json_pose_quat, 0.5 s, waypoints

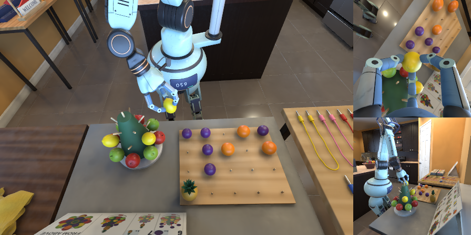R 301 -124 960, 26 38 -88, 96 -10 25, 38, tips 0 -28 145, 22 13 145, -23 13 145. Base. Camera 721 -166 1426, -60 10 -80, 25 97 -7
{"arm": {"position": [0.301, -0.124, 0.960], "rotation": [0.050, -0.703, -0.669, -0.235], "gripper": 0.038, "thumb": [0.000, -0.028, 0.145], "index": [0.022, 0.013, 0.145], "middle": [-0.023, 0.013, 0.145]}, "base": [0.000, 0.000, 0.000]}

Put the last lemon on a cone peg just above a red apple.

{"arm": {"position": [0.226, -0.239, 0.952], "rotation": [-0.101, -0.796, -0.516, -0.300], "gripper": 0.023, "thumb": [0.000, -0.006, 0.135], "index": [-0.004, -0.002, 0.129], "middle": [0.005, -0.003, 0.127]}}
